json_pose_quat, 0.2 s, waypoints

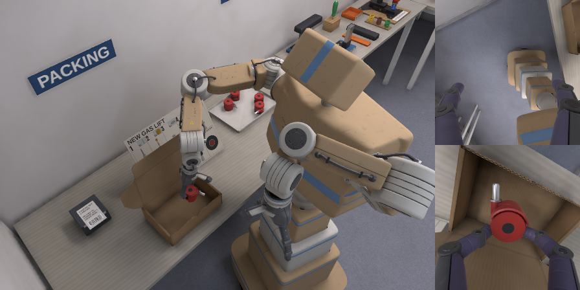R 426 -200 157, 10 -12 -99, 75 66 0, 40, tips 0 -28 145, 0 28 146. L 334 239 494, 0 0 -100, 0 -100 0, 126, tips 0 75 146, 0 -74 147. Base. Camera 602 569 1276, -25 -62 -74, -91 41 -4
{"right": {"position": [0.426, -0.200, 0.157], "rotation": [0.073, 0.408, 0.909, -0.035], "gripper": 0.040, "thumb": [0.000, -0.028, 0.145], "index": [0.000, 0.028, 0.146]}, "left": {"position": [0.334, 0.239, 0.494], "rotation": [0.001, -1.000, 0.000, 0.000], "gripper": 0.126, "thumb": [0.000, 0.075, 0.146], "index": [0.000, -0.074, 0.147]}, "base": [0.000, 0.000, 0.000]}

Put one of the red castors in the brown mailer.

{"right": {"position": [0.444, -0.194, 0.153], "rotation": [0.076, 0.403, 0.912, -0.033], "gripper": 0.025, "thumb": [0.000, -0.007, 0.139], "index": [0.000, -0.003, 0.134]}, "left": {"position": [0.334, 0.238, 0.494], "rotation": [0.000, -1.000, 0.000, 0.001]}, "base": [0.001, 0.000, 0.000]}
